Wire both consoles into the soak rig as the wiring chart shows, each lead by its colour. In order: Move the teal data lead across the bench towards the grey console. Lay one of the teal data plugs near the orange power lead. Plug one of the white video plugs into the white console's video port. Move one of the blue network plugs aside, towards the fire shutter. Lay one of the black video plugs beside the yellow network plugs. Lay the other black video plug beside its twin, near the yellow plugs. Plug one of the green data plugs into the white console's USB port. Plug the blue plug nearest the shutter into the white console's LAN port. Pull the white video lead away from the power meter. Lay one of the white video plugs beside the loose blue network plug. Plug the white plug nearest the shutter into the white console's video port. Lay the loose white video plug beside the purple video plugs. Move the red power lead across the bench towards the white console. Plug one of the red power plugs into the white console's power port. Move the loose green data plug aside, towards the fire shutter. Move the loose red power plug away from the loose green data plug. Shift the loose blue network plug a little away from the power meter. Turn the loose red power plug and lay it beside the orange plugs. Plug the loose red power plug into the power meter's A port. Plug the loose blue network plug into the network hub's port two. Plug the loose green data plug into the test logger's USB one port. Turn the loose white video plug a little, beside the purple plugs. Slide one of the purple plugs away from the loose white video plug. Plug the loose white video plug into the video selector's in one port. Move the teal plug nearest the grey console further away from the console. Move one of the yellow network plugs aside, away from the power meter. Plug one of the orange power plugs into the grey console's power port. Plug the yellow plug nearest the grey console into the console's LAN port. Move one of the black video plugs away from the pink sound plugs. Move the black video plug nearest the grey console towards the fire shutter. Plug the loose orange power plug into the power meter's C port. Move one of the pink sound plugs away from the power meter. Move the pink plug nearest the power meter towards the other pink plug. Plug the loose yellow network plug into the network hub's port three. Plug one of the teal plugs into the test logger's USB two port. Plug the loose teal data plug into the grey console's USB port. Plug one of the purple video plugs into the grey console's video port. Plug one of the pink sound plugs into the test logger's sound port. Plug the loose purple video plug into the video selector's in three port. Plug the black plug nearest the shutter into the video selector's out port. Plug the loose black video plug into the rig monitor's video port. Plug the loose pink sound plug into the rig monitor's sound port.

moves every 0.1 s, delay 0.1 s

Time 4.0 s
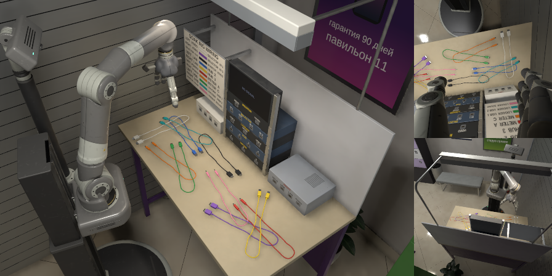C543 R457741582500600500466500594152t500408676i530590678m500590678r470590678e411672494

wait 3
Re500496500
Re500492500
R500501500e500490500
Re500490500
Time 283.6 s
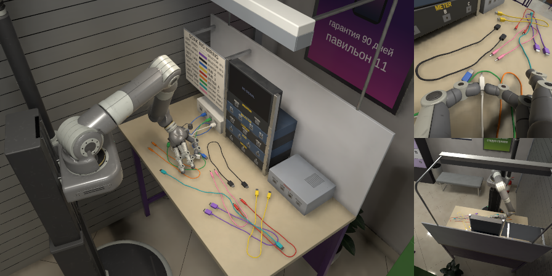C543 R484824563563567462460486409006t500483658i530597675m500512660r470609670e457691545

R481475481497516494500m500491495
R481479479497517495500
R481482477497518496500
R483487472497518498500
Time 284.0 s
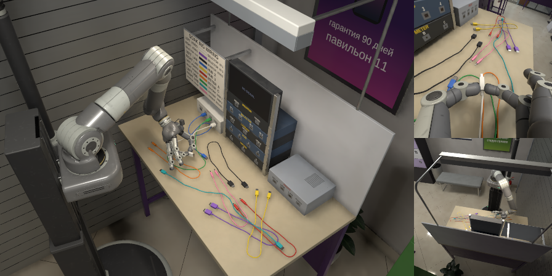C543 R476813555558561446440488421006t500483658i530594676m500512659r470608670e452684547

R485491468498518499500e503494495
R488496464499518500500e509496491
R491500462499517501500e513496487
R495505460500515501500e516498484
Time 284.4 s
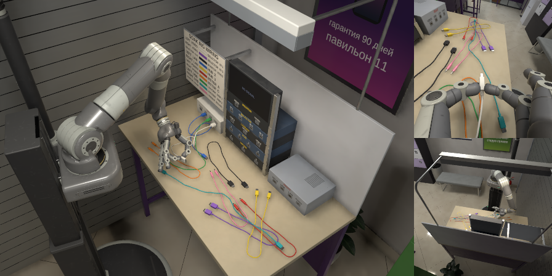C543 R469809541543559432421489440006t500483658i530594676m500512659r470608670e452680545

R499508459501514501500e519499481
R503511460502511502500e521501479
R506513461503509503500e522501476
R509515463503507503500e522502475
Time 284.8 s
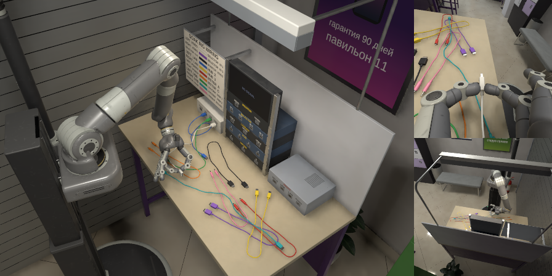C543 R468812524528560425411488457006t500483658i530594676m500512659r470608670e460680537

R512516464504505503500e522503473
R514517464504504502500e521505473
R515518465504503502500e520506473
R515518469503502502500e518507475
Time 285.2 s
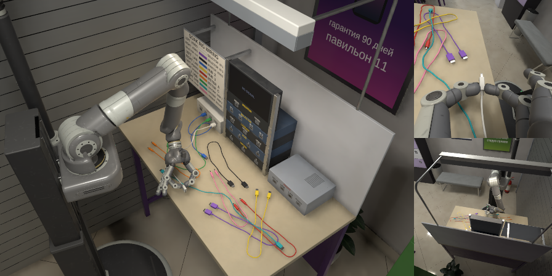C543 R473820507519565427408487464006t500483658i530594676m500512659r470608670e469682526

R515517472503501502500e516508476
R514516477
R511514483502500500500
R506509490
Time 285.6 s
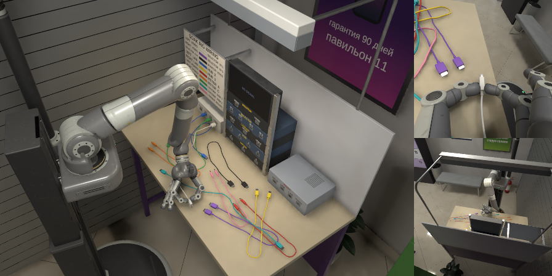C543 R479828495516568429407485466006t500483658i530594676m500512659r470608670e476686516

hold
hold
hold
hold
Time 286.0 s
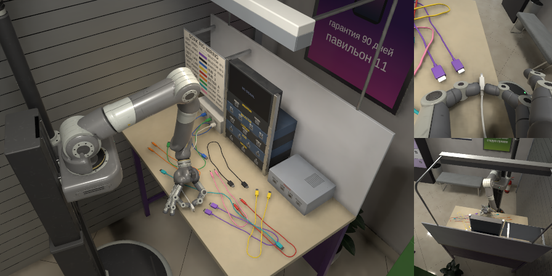C543 R480830492516569429407486466006t500483658i530594676m500512659r470608670e478687515

hold
R500500500
Rt500504498m500494497
Rt500501500m500499500
Rt500499500m500501500
Rt500497500m500502500
